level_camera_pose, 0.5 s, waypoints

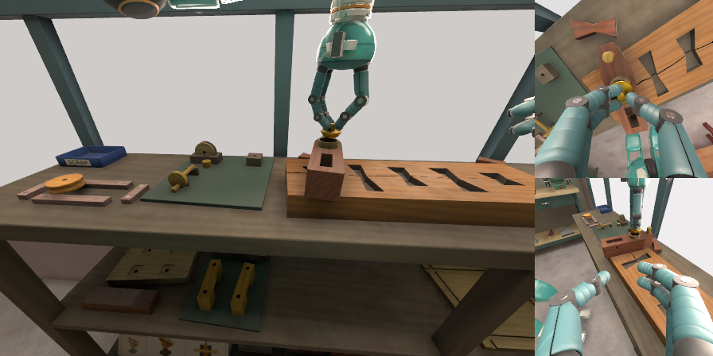R 300 44 213, -76 44 48, 53 0 85, 37, tips 0 -28 145, 12 26 146, -12 26 146. L 127 75 373, 1 100 -1, 79 -1 -61, 3, tips 0 11 146, 12 -10 147, -12 -10 146. Base. Head 33 28. Camera 223, 0 47 88, 100 0 0
R575511303424544548553500585037t500500500i500500500m500500500 L532519343501600499579499439003t500500500i500500500m500500500 B500500500 E500500

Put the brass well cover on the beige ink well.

L531521343502600503579500439000t500496499i500503499m500503499 E499500
